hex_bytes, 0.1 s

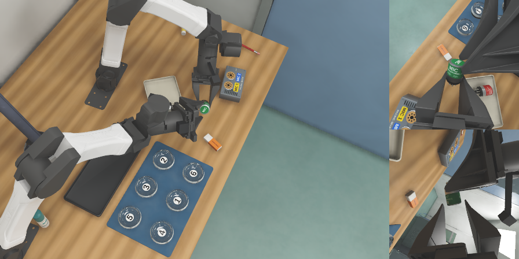R 108 1022 612, 91 24 35, -1 -82 57, 46. L 124 1043 643, 1 84 -55, -100 2 3, 31. Camera 1147, 8 88 47, 100 -9 0

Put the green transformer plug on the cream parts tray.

7F67F47338008008006357F580B8037FB7F081FB91
